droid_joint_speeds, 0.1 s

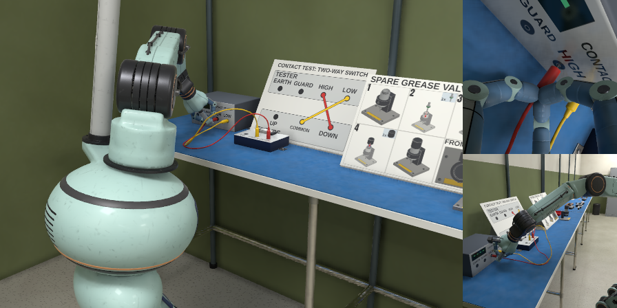R joints -66 72 44 -55 46 146, 401 678 39, 62 17 -77, 59 -75 30, 1, tips 0 -9 133, 6 3 130, -7 6 133. Torso joints 265. Base. Camera -330 -1081 513, 40 86 -30, 91 -42 0

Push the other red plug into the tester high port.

[0.00, 0.01, -0.01, 0.01, 0.00, -0.01, 1.00, 0.000, 0.000, 0.000, 0.000, 0.000, 0.000, 0.000, 0.000, 0.000, 0.000, 0.000, 0.000, 0.00]
